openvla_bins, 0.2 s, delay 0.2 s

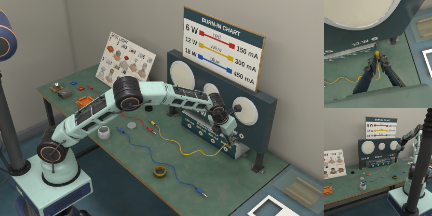R 296 137 1628, 35 54 77, 67 43 -60, 12. Base. Camera 1229, -1 -81 -58

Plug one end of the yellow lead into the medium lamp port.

133 125 132 128 128 128 0 128 128 128
